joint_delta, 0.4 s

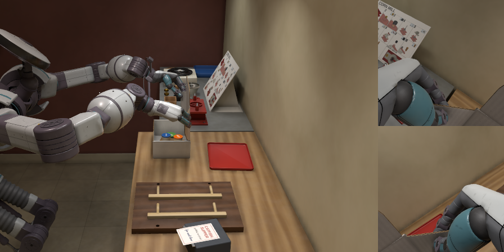R joints 142 50 -98 119 42 -69 144, 834 -111 204, 57 56 -61, 70 -71 0, 1, tips 20 46 152, 30 64 153, 6 71 155. L joints 115 60 -65 119 42 -72 124, 830 219 205, 57 -55 -61, -70 -72 0, 1, tips 21 -48 152, 30 -66 154, 6 -74 155. Torso joints 285. Base. Camera 739 -1707 866, 6 92 -40, 100 -6 3

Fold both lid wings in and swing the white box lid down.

R506438502522493349609499t502507499i500496498m501493497 L516448484541436343610499t502493497i500506497m500504498 B500500500
